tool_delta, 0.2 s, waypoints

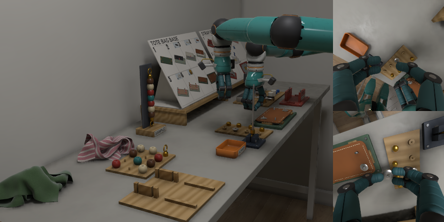R 315 407 1448, 0 100 -1, -69 -1 -73, 15, tips 0 -18 129, 12 14 131, -12 14 131. L 182 336 1360, 0 100 0, -7 0 100, 29, tips 0 23 130, 12 -23 131, -12 -23 131. Base. Camera 484, -1 27 96, 100 3 0

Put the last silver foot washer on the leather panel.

R475389498500500506485t500504498i500497499m500497499 L446542574501499493501t500500500i500500500m500500500 B500500500
